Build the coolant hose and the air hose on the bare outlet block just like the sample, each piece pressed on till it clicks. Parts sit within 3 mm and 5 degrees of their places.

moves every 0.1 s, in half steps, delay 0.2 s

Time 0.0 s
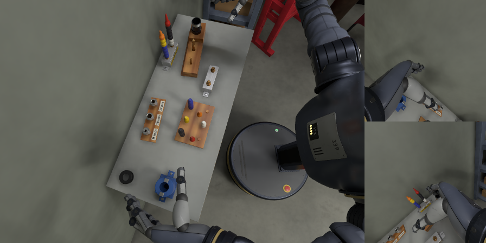C574 R522622377421546460460510591096t515488623i521606624m504606625r487607622l472604602e612656412 L479601245461543582589493546096t515512623i521394624m504394625r487393622l472396602e538647177

hold
Lm500502500
Li498500500m500519499r500511501l500502501
Li496500500m500544485r500542494l502524507
Li495500500m502555462r502563467l506554496
Lm502541456r503551448l507561468
Li498500500m502517469r502523457l505538455
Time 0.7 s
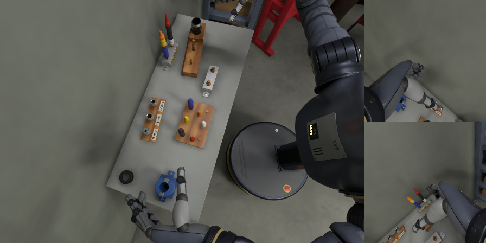C574 R522622377421546460460510591096t515488623i521606624m504606625r487607622l472604602e612656412 L479601245461543582589493546080t515512623i517394624m504439609r488438613l474424609e538647177

Ll501511465
Lm500501494l500500486
Lm500500496r500500498l500498495
R500494500 L500494500r500500498l500499497
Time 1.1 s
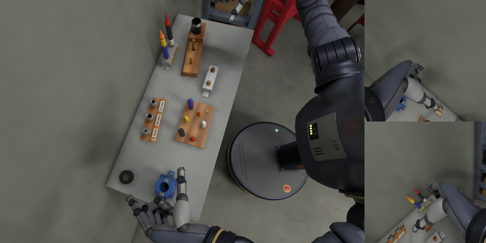C574 R522622377421546460460510591096t515488623i521606624m504606625r487607622l472604602e612656412 L479601245461543582589493546072t515512623i515395624m506456577r490461570l478462563e538647177

R500480500e500482500 L500480500r500500498e500482500
R500464500e502464499 L500466500r500500498l501500499e502464499
R502454499e500454500 L502454499l501500499e500454500
R502450499e497452503 L502450499r500500498e497452503
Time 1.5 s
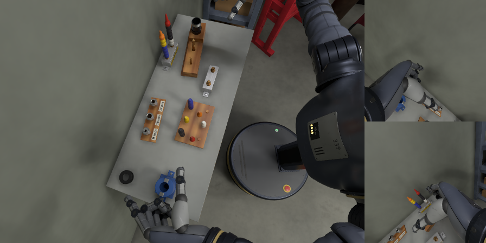C574 R522618378421546460460510591096t515488623i521606624m504606625r487607622l472604602e612651412 L479596245461543582589493546072t515512623i515395624m506456575r490461568l478461560e538642177

R500452500e497452503 L500450500r500499499e497452503
R500458500e498458501 L498458501r500499499e498458501
R500470500e503468497 L500470500e503468497
R500484500e507484497 L502486499e505482496
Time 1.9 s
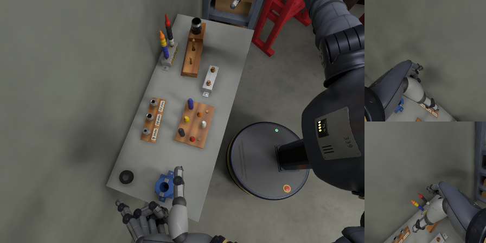C574 R522607377421546460460510591096t515488623i521606624m504606625r487607622l472604602e611641412 L479586245461543582589493546072t515512623i515395624m506456575r490460567l479461560e537632177

hold
L500500500
hold
hold
